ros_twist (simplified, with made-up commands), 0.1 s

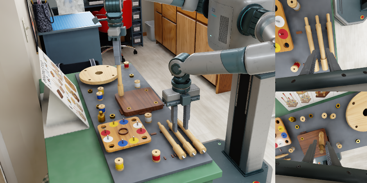R 629 -38 225, 0 0 -100, -41 -91 0, 31. L 504 365 82, 0 -1 -100, -100 0 0, 34. Base. Camera 917 1204 749, -25 -84 -48, -95 31 -5

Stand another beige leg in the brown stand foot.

right_twist: {linear: {x: 0.000, y: 0.000, z: 0.000}, angular: {x: -0.02, y: 0.02, z: 2.11}}
right_gripper: {position: 0.031}
left_twist: {linear: {x: 0.000, y: 0.000, z: 0.000}, angular: {x: 0.00, y: 0.00, z: 0.00}}
left_gripper: {position: 0.034}
cmd_vel: {linear: {x: 0.000, y: 0.000}, angular: {z: 0.00}}
